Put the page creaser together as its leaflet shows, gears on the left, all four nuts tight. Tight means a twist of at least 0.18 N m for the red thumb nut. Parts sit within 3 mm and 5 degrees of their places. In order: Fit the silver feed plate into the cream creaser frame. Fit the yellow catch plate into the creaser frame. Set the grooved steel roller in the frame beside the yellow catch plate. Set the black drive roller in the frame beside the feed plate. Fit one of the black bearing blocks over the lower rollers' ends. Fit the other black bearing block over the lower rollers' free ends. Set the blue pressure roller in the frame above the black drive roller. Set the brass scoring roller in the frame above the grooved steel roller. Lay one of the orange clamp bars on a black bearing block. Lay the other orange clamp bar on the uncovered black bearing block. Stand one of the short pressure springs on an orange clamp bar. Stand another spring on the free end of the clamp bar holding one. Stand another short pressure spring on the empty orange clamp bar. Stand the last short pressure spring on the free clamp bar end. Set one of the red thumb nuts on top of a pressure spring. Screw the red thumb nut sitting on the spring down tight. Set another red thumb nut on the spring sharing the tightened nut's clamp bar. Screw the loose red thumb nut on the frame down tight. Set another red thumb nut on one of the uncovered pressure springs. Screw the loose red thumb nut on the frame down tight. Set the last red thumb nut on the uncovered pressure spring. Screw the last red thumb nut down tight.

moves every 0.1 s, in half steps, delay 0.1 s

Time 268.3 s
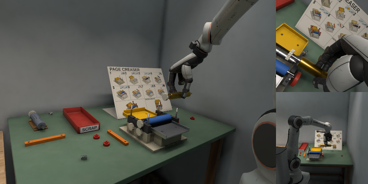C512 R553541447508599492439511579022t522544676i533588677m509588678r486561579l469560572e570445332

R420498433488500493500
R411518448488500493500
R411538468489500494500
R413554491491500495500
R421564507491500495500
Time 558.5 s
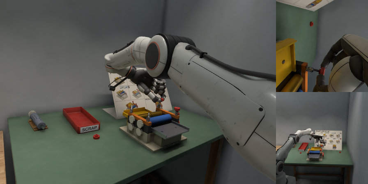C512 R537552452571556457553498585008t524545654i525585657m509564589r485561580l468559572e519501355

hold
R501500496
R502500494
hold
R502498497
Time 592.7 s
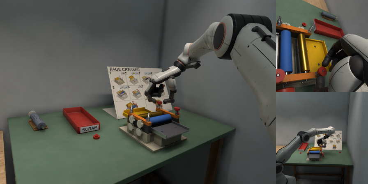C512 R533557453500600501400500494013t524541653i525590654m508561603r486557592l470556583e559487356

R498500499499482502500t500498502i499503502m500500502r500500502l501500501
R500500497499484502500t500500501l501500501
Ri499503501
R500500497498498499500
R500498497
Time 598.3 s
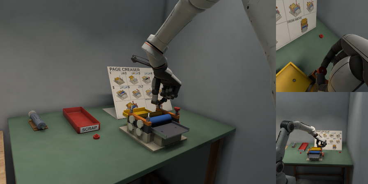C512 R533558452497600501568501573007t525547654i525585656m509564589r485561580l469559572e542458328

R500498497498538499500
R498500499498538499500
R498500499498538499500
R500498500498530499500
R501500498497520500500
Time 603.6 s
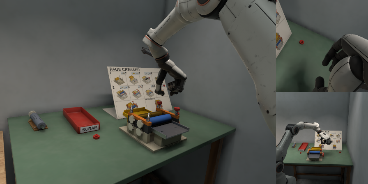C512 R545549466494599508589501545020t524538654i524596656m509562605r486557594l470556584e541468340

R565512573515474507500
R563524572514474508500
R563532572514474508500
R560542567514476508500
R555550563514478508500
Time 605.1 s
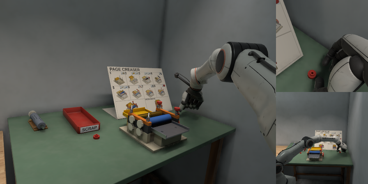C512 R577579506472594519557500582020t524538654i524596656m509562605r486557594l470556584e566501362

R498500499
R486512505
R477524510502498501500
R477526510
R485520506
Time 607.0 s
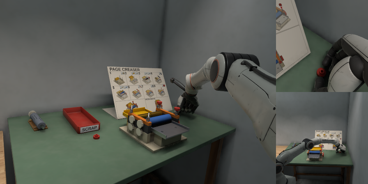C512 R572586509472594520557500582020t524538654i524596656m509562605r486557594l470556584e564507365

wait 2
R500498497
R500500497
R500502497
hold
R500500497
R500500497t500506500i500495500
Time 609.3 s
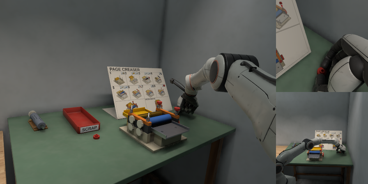C512 R572587509472594520557500582007t525545654i525586656m509562598r486557588l470557578e564508365

R500500497t500506498i501494498m500500496r500501496l500501497
R500494497m500500496r500501496l500501497
R501486496m500500496r500501496l500501497
R504472495t501505499i501496498m500501496
R506456492t500503499i500497499r499502498
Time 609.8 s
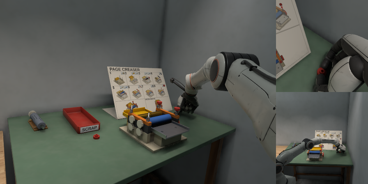C512 R572586508472594520557500582007t524545654i525585656m509562591r486558582l469559574e564507365

R512452484495500491500t500502499i500498499m500501501r499502500l501500501
R522454472488500480500m500500503r500501502l501499502
R525464464482500474500t501503499r500500502
R528474461479500471500t501504499i501497499
R528482458479500468500t501505498i501496498m500500499r500501499l500501499
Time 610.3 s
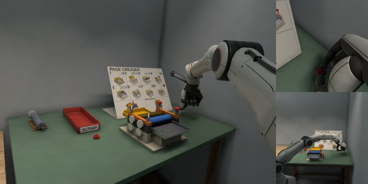C512 R578576502485598511557499582008t524545654i525585656m509563593r486560583l470558575e563500363

R529486457477500467500i501495498m500500498r500501498l500501498
R529488457477500467500t501506498m500501497r500501497
R530490455477500467500
R530492455476500469500i501494498
R530494455476500469500m500500499r499501499l500501499
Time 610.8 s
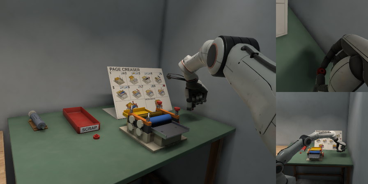C512 R589573490514599491557499582008t524546654i525585656m509564590r486560580l469559573e559498362

R530498455477500467500
R531500453477500467500
R531502453477500467500
R532502456477500467500
R532506456477502467500
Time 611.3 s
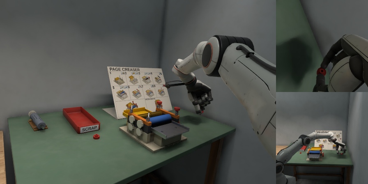C512 R599572477541587472557499582008t524545654i526585657m509564589r485561580l468560572e556498362

R533508455477502467500
R530510455476500469500
R529512457476500469500
R530516458479500468500
R529520459479500468500
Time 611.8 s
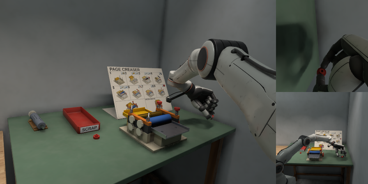C512 R609574465563565457557500582008t525545654i526585657m509564589r485561580l468560572e553500363

R522526469483502476500
R512536481488502486500
R506530492
R501514496t500505498i500495498
Ri500496498
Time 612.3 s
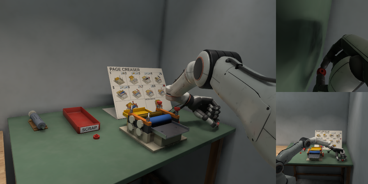C512 R614581459571550450557500582008t525545654i526585657m509564589r485561580l468560572e553507365

Rt500503499i500497499m500500501r500500501l501499501
Rm500499503r500499502l501498502
R500500497m500499504r500499503l501498503
R500504497m500499504r500499503l501499503
R500506497
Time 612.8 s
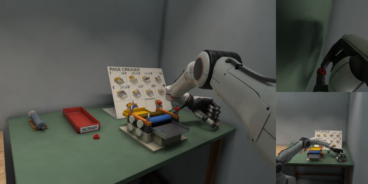C512 R614581459571550450557500582008t524545655i525585657m509563592r486560582l469558575e553507365

R500504497
R501502498
R500502500
R498502499
R500502497
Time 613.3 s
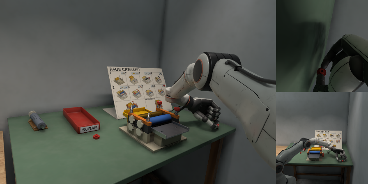C512 R614583459571550450557500582007t524545655i525585657m509563594r486560584l469558576e553508366

R500500497501498498500
R500500497
R498500499500500500500
R500502497
R500502497
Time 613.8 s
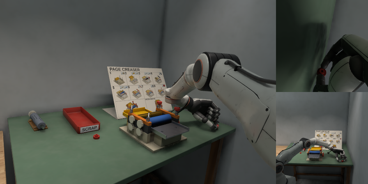C512 R614584459571550451557500582007t524545654i525585657m509563594r486560584l469558576e552508366

R500502497
R500504497i501496498
R500496497t501504499m500500499r500500499l501500499
Rm500500498r500501498l501501498
Rm500501497r500501497
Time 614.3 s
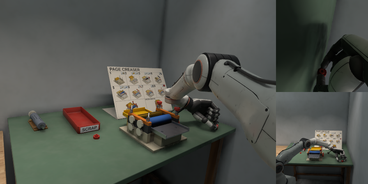C512 R613584459571550451557500582007t524545655i525585657m509563593r486559583l469558575e552509366

R501498498l500501498
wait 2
Rt501503499i501497499
R501498496t500501500i500499500
Rt500499500i500501500
Rt500498500i500502500
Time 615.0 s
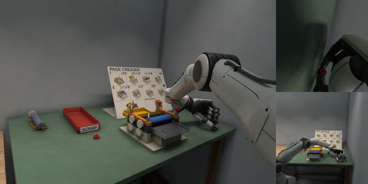C512 R614584459571550451557500582008t524545655i526585657m509564591r486560581l469559573e552508366

Rt500498500i500502500
Rt500497500i499502500
Rt500494500i499507500m500499503r500499502l500499502
Rt500494500i499508500m500499508l501497504
Rt500496500m500498510r500498509l501497505
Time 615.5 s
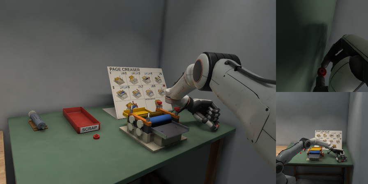C512 R614584459571550451557500582014t524541655i525590657m509563592r486560581l469559574e553508366

Rm500500508r500498508l502497505
Rm499500506r500500505l501499507
Rr500500503
Rm500500503r500500503l500501504
hold
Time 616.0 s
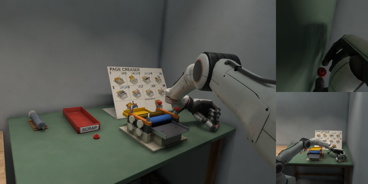C512 R614584459571550451557500582021t523537655i524596657m509562604r486558590l470555583e552508366

Rr500499502
hold
hold
R502496497509500512500
R505492496517500524500
R506488495522500530500
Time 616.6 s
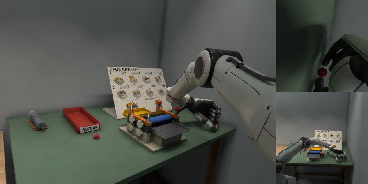C512 R614584459568556453557500582021t523537655i524596657m509562605r486557594l470556585e553506365

R505492494521500532500
R505490494521500532500
R506490495521500532500
R506490495521500532500
R505492494522500530500
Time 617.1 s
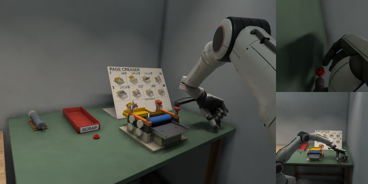C512 R614584459549580466557500582021t523537655i524596657m509562605r486557594l470556585e559488357

R505494494522500530500
R504496495521500532500
R505496496521500532500
R504496495521500532500
R504498495521500532500
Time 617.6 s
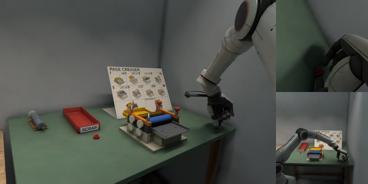C512 R614584459524596483557500582021t523537655i524596657m509562605r486557594l470556585e566476348

R504498495521500532500
R504498495521500532500
R504498495522500530500
R502498497519500528500
R501498496516500525500
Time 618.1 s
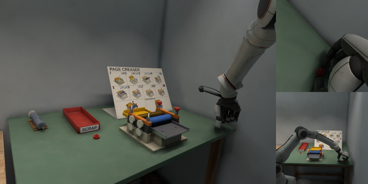C512 R613585459499600501557500582021t523537655i524596657m509562605r486557594l470556585e573470341

R501498496514500521500
R502500497514500518500
R500500497512500517500
R500500497511500516500
R500498497511500516500
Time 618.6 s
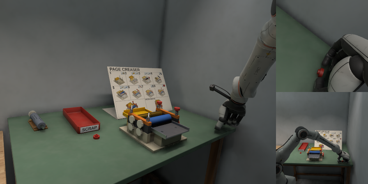C512 R613585459481597514557500582021t523537655i524596657m509562605r486557594l470556585e578469338

R500500497511500519500
R501498498511500519500
R500498500514500518500
R501498498517500521500
R500498497519500525500
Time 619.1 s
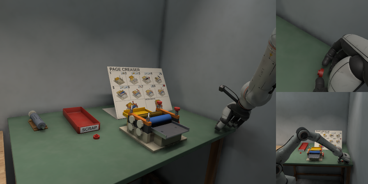C512 R612585460465590525557500582021t523537655i524596657m509562605r486557594l470556585e582470337

R503496500516500522500
hold
hold
hold
hold
hold
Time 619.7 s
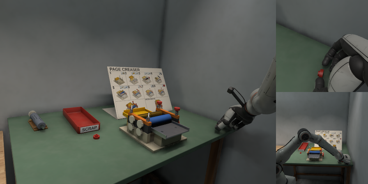C512 R612584460454583532557500582021t523537655i524596657m509562605r486557594l470556585e586472337

R497500498
R498502496500498500500
R498502496500496500500
R498500496500496500500
R497500498501496498500
R498502496503496500500
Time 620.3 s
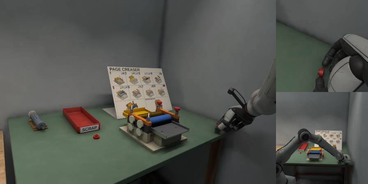C512 R612585460454583530555500584021t523537655i524596657m509562605r486557594l470556585e586472338

R498502496502496501500
R498502496500496500500
hold
hold
Rt501503500i500496500
Rt501505500i500494500
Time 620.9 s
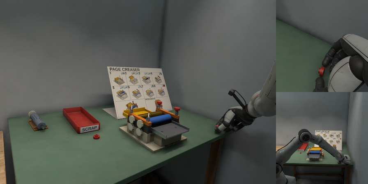C512 R611586459453583529552499585021t523537655i524596657m509562605r486557594l470556585e587473338

hold
Rt500503500i501494500
Ri501494500
Rt500502500i501494500
Rt500503500i501494499
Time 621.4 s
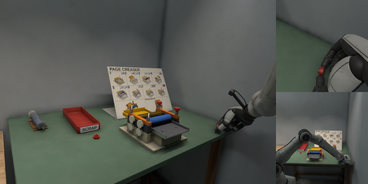C512 R611586459453583529552499585011t524542655i525587657m509562605r486557594l470556585e587473338

Rt500499500i500498499
Rt500502499i500497498m500500498r500500499l500500499
Rt501505497i501494497m500499495r500500496l501500496
Rt501508497i501493497
Rm500500495r500500496l501501496
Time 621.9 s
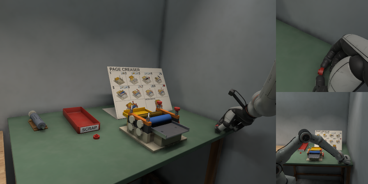C512 R611586459453583529552499585009t524543654i525584657m509562603r486557592l470556583e587473338

Rt500508498i501492497m500500495r500500496l501501496
Rr500500496
Rt501508498m500500496r500501496l500501497
Rm500500496r500501496l500501497
R500490497
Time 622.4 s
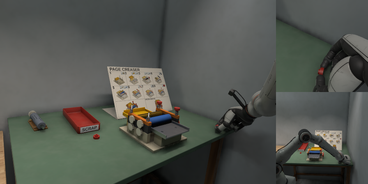C512 R611586459453583529552499585008t524544654i525584657m509562596r486557586l470557577e587473338

R501480496t501508497m500501496r499501496l500501497
R505466494
R507454491498500499500
R494436485493500489500m500502498r500502499l500501499
R478426480486500482500
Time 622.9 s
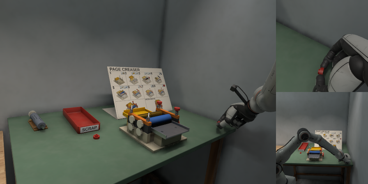C512 R613580458453583529553499585008t524544654i525584657m509563590r486558581l469559573e586470335

R468434480484500478500
R463454479486500479500r499502499
R461460482488498480500
R458464480486498479500
R453466476486498479500
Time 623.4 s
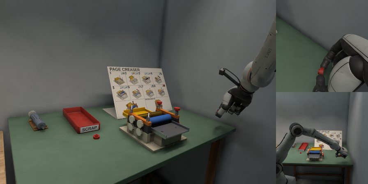C512 R605565453469593520553500585009t524544654i525584657m509565589r485561580l469560573e575459326

R451470475488500480500
R448468472488500480500
R442470470486498479500
R436472468484498478500
R427474463483500476500
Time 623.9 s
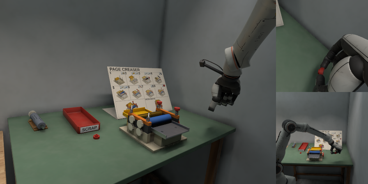C512 R593557446487599509553499585009t524544654i525584657m509565589r485561579l469560573e564452318

R415472456482500474500
R408474452481500472500
R404476451481500472500
R406482452481500472500
R404486451481500472500
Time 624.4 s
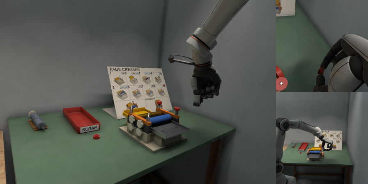C512 R571550434511599495553499585009t524544654i525584657m509565589r485561580l469560573e554448310

R403490449478500473500
R405492449478500473500
R405496449478500473500
R404496451478500470500
R407500453478500470500
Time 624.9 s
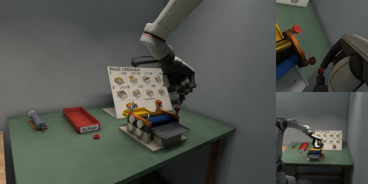C512 R547547420536591479553498585009t524544654i525584657m509565589r485561579l469560573e543450312

R413502455477500472500
R422504457477500472500
R433506463478500470500
R443506469478502470500
R453508476478502473500
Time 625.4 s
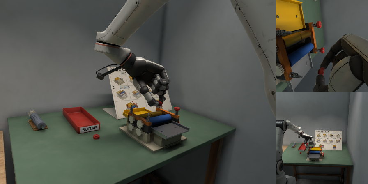C512 R526546409560572465553498585009t524544654i525584657m509565589r485561579l469560573e527458321

R469516484483502479500
R485526491490500487500
R495522494492500494500
R498510496
hold
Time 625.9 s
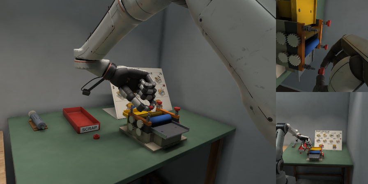C512 R519549405570556457553500585009t524544654i525584657m509565589r485561579l469560573e517467328

hold
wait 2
R503498500
R504500501
hold
hold
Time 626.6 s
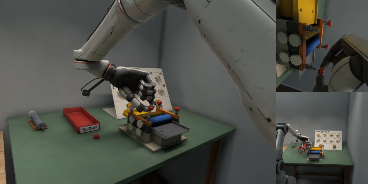C512 R519550405570556456553500585009t524544654i525584657m509565589r485561579l469560573e517468328

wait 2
R503500500503500500500
R503502500
R501502498504500498500
R500502500
R502502501503500500500
